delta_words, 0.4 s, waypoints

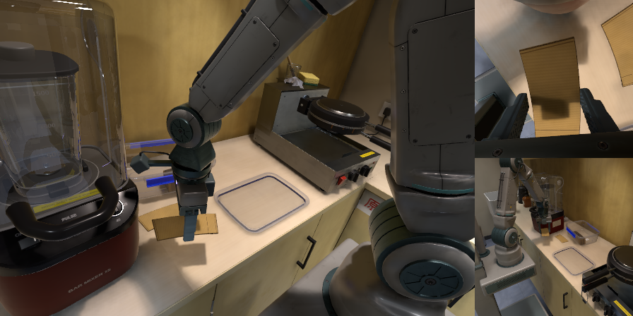R -43 399 390, 0 100 0, -29 0 96, 60. Camera 504, 8 51 86, 99 -16 0

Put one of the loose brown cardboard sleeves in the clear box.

R right 3 up 26 away 92 ccw 4 close 2
